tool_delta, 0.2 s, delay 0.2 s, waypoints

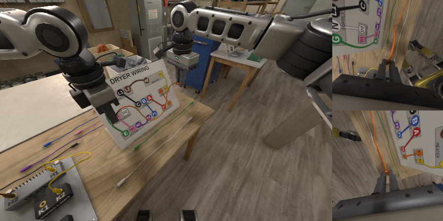R 59 241 405, 5 100 4, -62 0 78, 10. L -159 245 217, 3 100 3, 69 0 -73, 11. Base. Head 0 45. Camera 1296, 0 71 71, 100 0 0

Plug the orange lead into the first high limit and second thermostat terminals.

R629490496499531519490 L463467500500510502489 B500500500
